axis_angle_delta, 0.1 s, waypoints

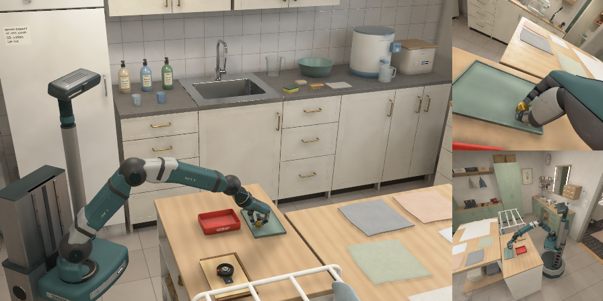R 557 471 35, -11 20 -97, 92 40 -2, 8, tips 15 30 125, 15 64 125, 7 43 69. Base. Camera 1115 -1051 1104, -38 82 -42, 91 42 0

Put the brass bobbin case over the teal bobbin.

position: 0.1 -9.1 4.6; rotation: 0.32 0.09 -0.94 11.7; gripper: 0.0; thumb: 0.1 0.9 -0.2; index: 0.2 -0.9 -0.2; middle: 0.0 0.0 -0.5
base: -0.1 0.0 0.0
